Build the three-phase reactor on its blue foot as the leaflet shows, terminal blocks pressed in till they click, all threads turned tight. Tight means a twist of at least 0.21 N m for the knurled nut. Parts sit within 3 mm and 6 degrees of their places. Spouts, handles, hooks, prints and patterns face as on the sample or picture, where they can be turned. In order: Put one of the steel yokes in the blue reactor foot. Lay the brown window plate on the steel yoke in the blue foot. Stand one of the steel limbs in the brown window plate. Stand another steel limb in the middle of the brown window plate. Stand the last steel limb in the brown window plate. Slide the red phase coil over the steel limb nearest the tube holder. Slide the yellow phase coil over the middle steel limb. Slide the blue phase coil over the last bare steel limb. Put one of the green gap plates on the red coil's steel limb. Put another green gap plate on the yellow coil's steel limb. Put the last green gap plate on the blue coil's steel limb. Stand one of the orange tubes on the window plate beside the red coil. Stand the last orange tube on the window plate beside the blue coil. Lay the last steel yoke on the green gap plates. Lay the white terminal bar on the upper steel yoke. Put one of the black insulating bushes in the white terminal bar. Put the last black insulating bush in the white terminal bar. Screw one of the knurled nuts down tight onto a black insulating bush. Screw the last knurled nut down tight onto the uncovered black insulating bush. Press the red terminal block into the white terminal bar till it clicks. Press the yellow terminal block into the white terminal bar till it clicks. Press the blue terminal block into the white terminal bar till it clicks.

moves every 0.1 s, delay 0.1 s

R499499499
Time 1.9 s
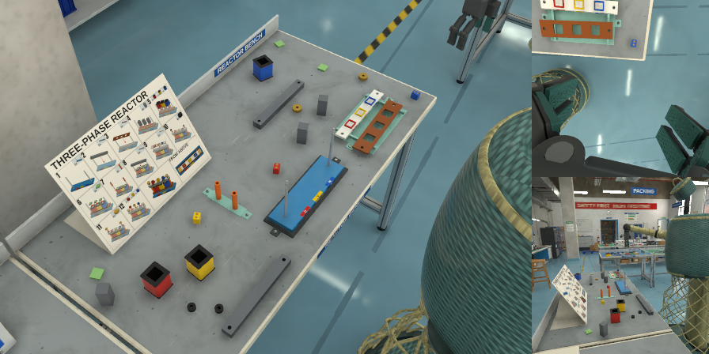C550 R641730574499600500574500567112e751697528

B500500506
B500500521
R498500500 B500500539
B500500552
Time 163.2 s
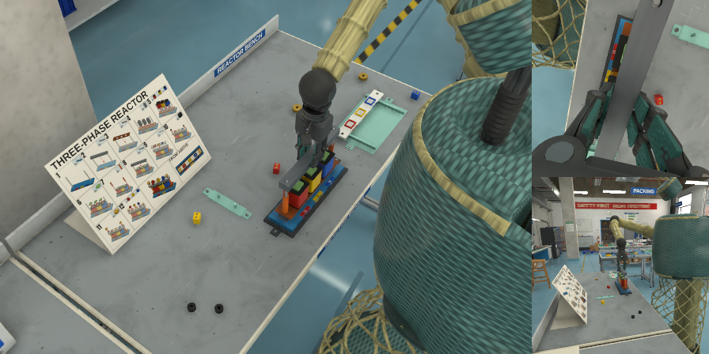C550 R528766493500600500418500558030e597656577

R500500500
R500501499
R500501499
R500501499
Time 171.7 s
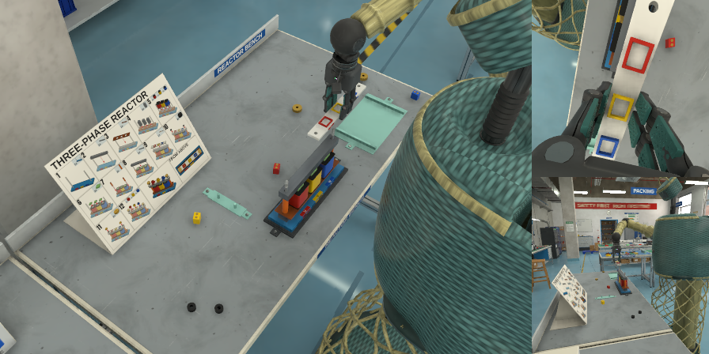C550 R545755522500600501418500558036e642657582

R473501453e437485497
R473501453e435486493
R473503453e436489490
R475505456e440493489
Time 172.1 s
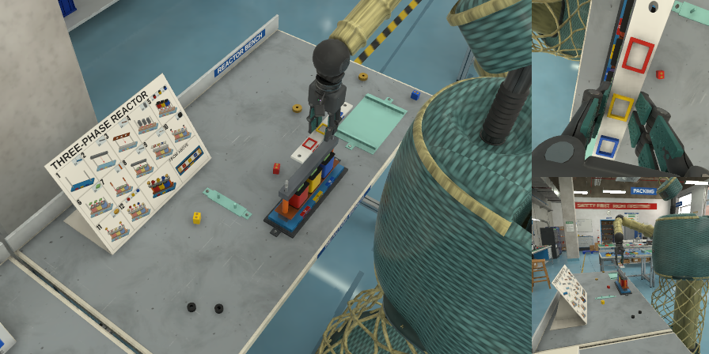C550 R533755502500600501418500558036e613651579

R482509468
R490512482
R496508493
R499503498
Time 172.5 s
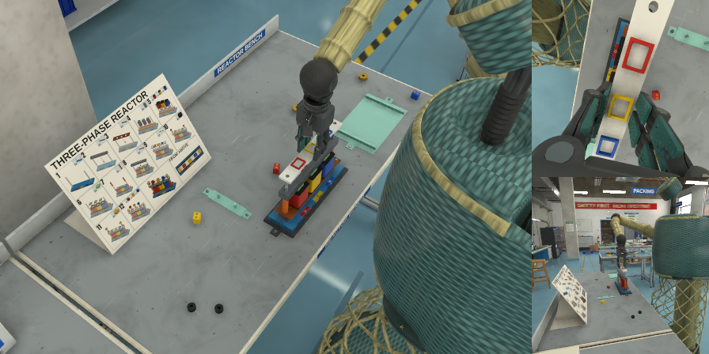C550 R528759493500600500418500558036e599651576

hold
hold
hold
hold
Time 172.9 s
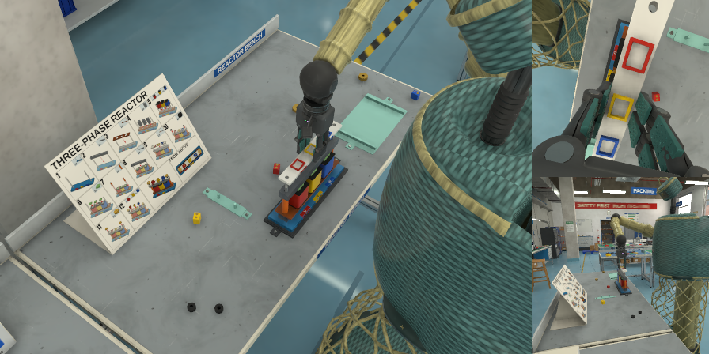C550 R528760493500600500418500558036e599651576

R500500500
R500502500
R500504500
R500505499
R500505499
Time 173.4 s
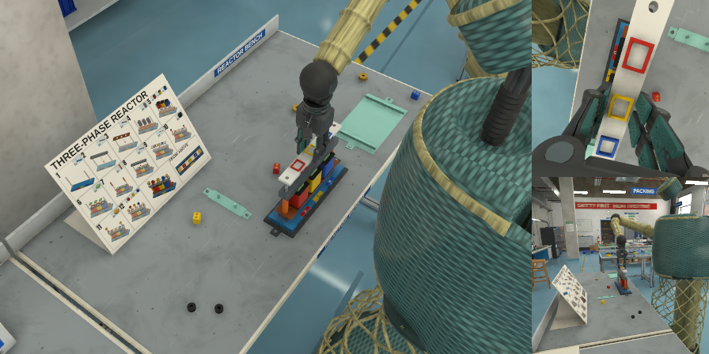C550 R528761493500600500418500558036e598652576

R500505500
R500505500
R499505500
R499505499
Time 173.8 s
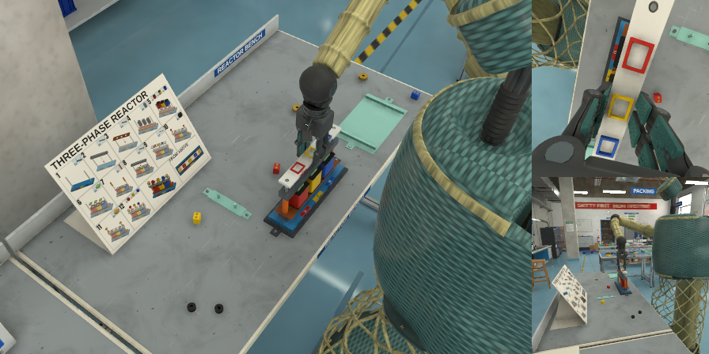C550 R528763493500600500418500558036e597653576

R500505499e499506502
R500505500
R500505500
R500505500
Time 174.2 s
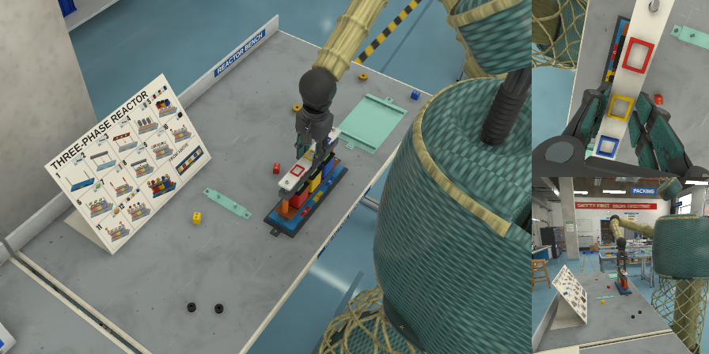C550 R528766493500600500418500558036e596655577

R500505499
R500505499
R500505500
R500505500
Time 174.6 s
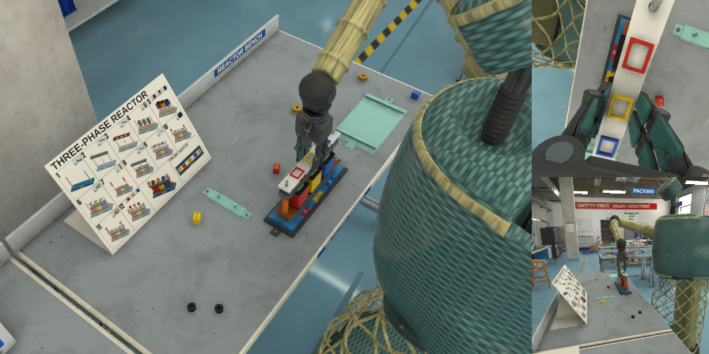C550 R528768493500600500418500558036e595656577

R500504500
R500504500
R500505499
R500504499
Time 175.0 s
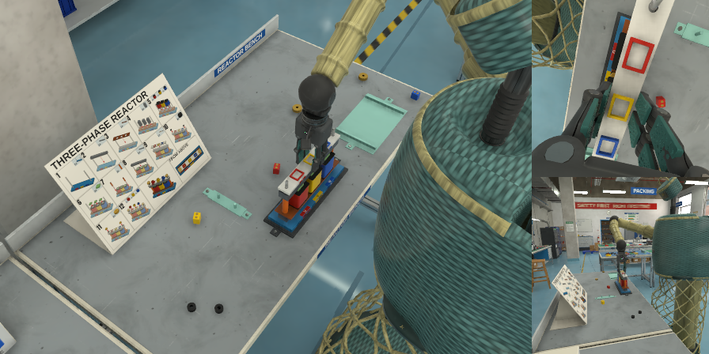C550 R528770493500600500418500558036e594657577

hold
R500500500
hold
hold
R500500500500500500512
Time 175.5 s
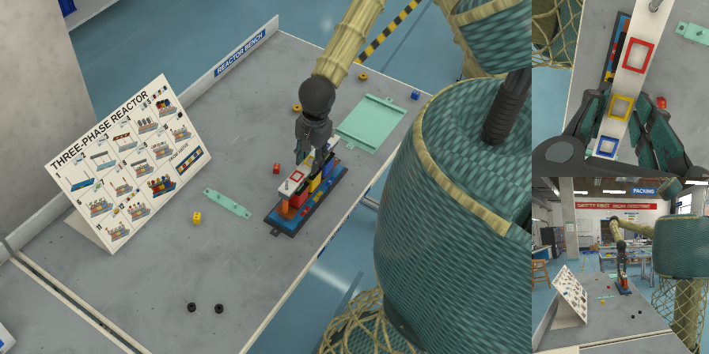C550 R528771493500600500418500558036e594658577

hold
hold
R500500499
R500494499e503499501
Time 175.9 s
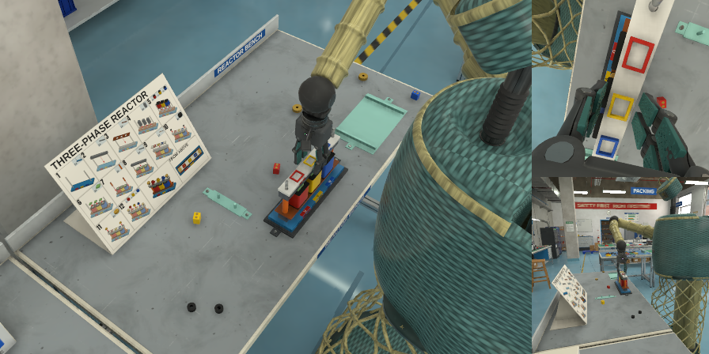C550 R528771493500600500418500558048e594658577

R499482498500499500500e506492499
R494473491e499484494
R485470477500498500500e482480487
R476476465500497500500e463482480
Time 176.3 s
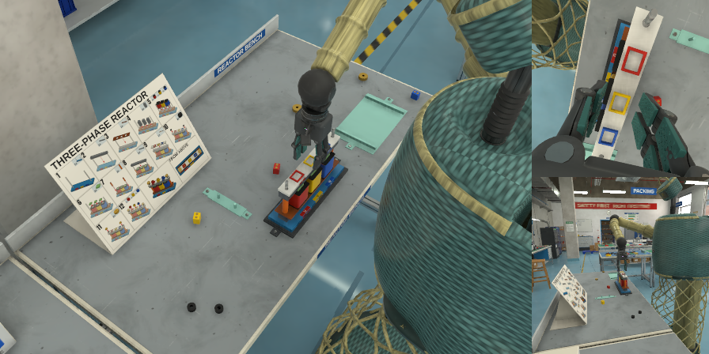C550 R525761488499600500417500556048e592652574

R471488457500496500500e449489475
R470498454500496500500e443496472
R471504454500497500500e443502471
R471508454500497500500e444506470
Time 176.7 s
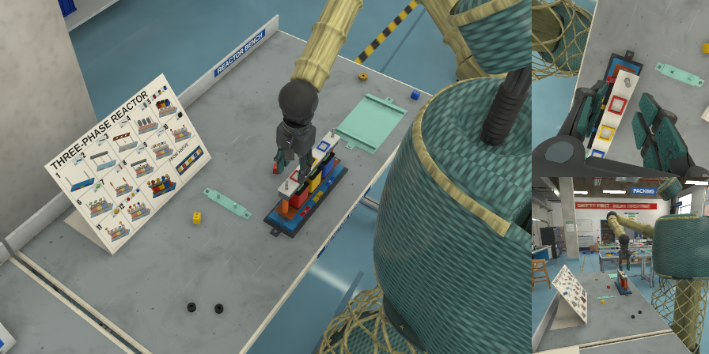C550 R513759469500600500414500552048e569649562

R470511454499497500500e446508467
R470513455499497500500e450510467
R471514455500497501500e452512465
R471514456500496501500e455514464
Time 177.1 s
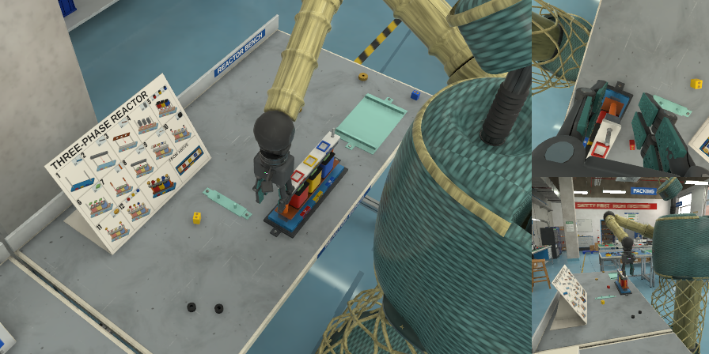C550 R500764449500600500412500548048e546653547

R471515456499496501500e458515462
R471516455499497501500e461516462
R471516456500497501500e463518461
R472518457500497501500e465520460
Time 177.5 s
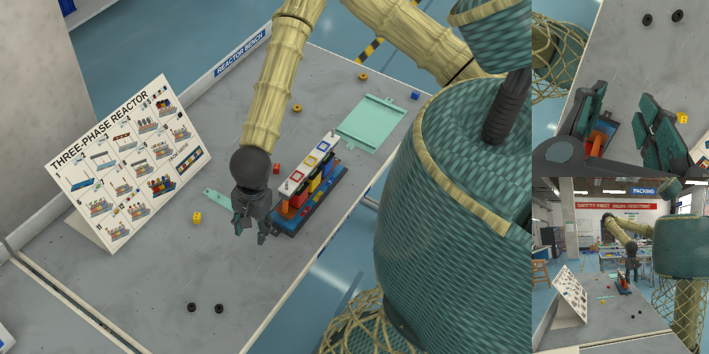C550 R488770430500600500410500543048e528660530

R472520457500497501500e468519461
R473524458499497501500e470523460
R473528460499496501500e473526461
R476533465500496501500e476529464
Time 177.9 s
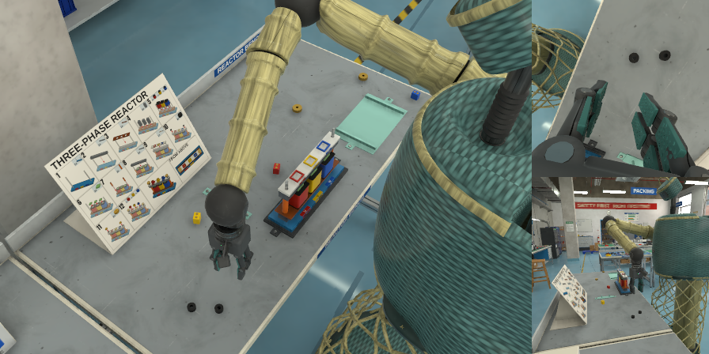C550 R476780411500600500408501538048e515669513

R480538471500497501500e479532466
R486539480500498501500e485528475
R493533490500498501500e491522485
R498521498
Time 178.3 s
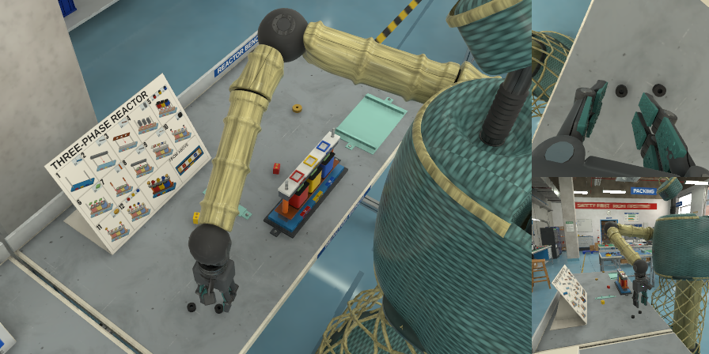C550 R470796402500600500406500535048e508681501

R500509501
hold
hold
hold
hold
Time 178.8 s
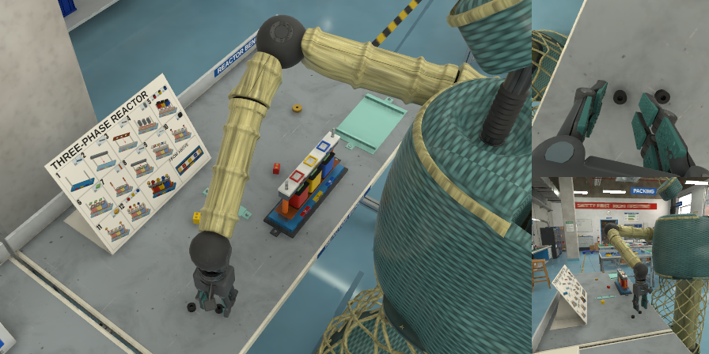C550 R470798402500600500406500534048e507682501

R500500501
R500501501
hold
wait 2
R500507500e500515505
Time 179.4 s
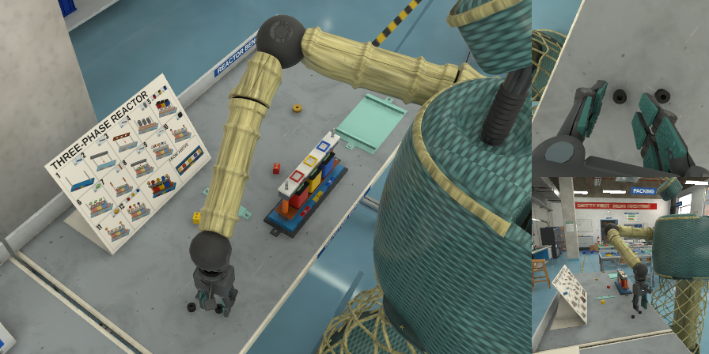C550 R470798402500600500406500534048e507683501

R500515500e500531509
R500516500e500526506
R500511500
R501506499
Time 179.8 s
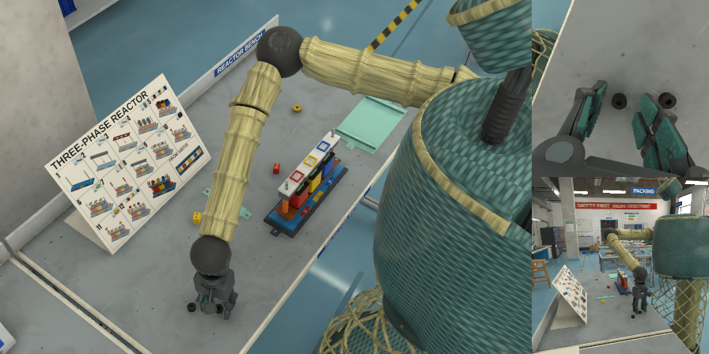C550 R470804402500600500406500534048e507692503

R501503499
R500502500
hold
hold
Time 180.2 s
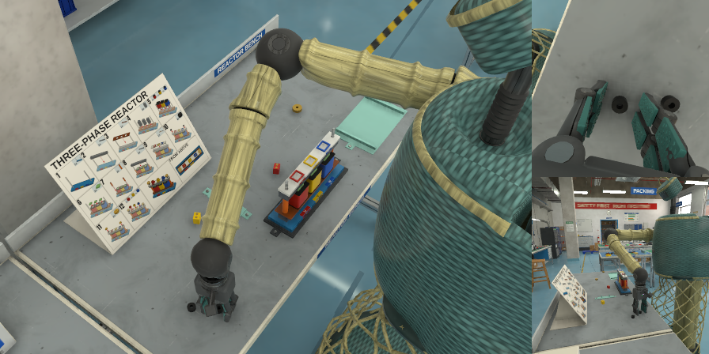C550 R470805402500600500406500534048e507692503

R501499500500500500461
hold
R500500500
hold
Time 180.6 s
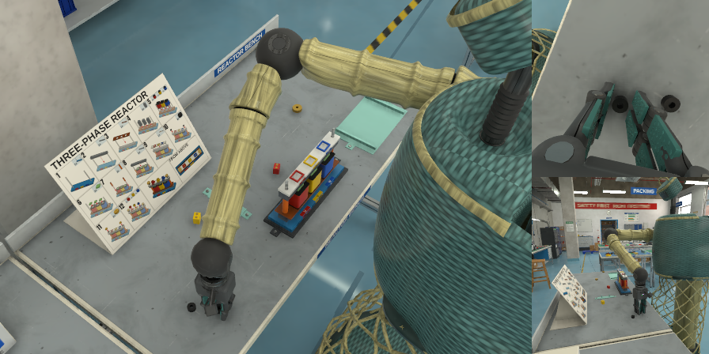C550 R470805402500600500406500534018e507692503

hold
hold
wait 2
R501490502
R503479506e505486511
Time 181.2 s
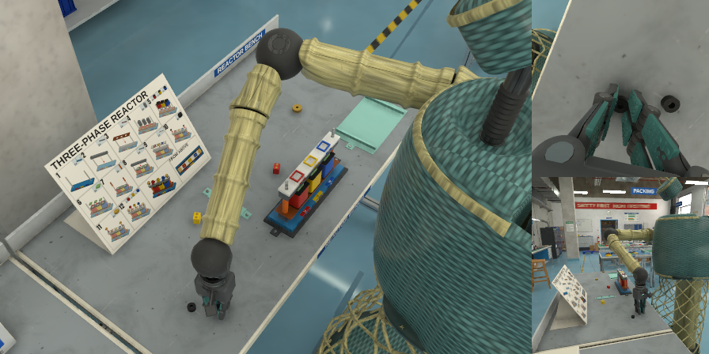C550 R470804402500600500406500534017e507691503

R510470516e510481522
R517467526e515478531
R520468533
R522471535
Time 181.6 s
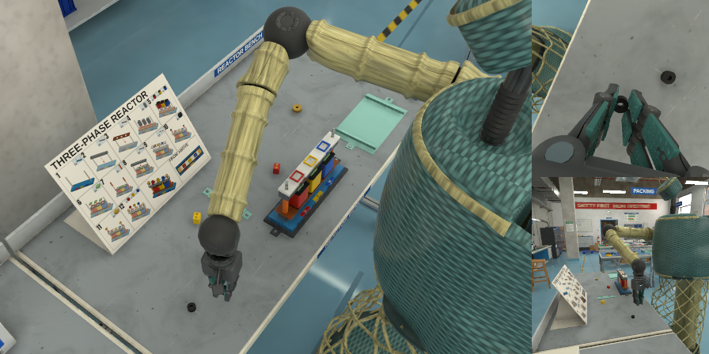C550 R476790413499600500406499534017e514681515

R523472536500500499500e525475538
R523472537e527479538
R524473538e529479537
R524474538e531479536
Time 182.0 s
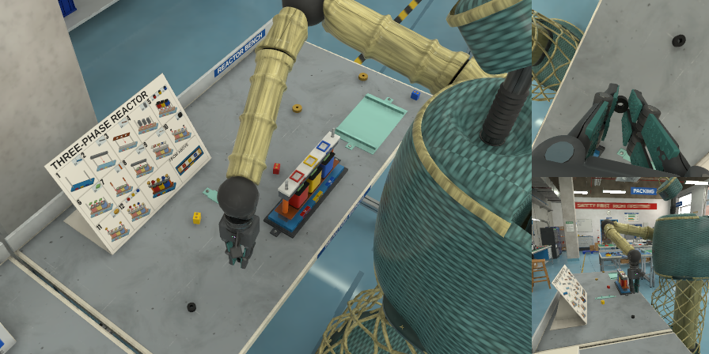C550 R486778429499600500406499534017e525670531

R523474537e534480537
R523474537e536479535
R524475538e538480533
R524475538e541482534
